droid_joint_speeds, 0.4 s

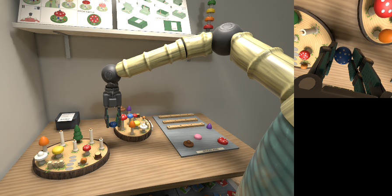R joints 118 11 58 87 -58 -69 72, 778 89 148, 0 0 -100, -19 -98 0, 38. Torso joints 598. Base. Camera 99 239 480, 86 -42 -29, -42 -90 4

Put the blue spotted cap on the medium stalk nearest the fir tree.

[-0.10, -0.40, 0.10, -0.38, 0.09, -0.08, 0.07, 1.00, -0.001, 0.000, 0.000, 0.000]
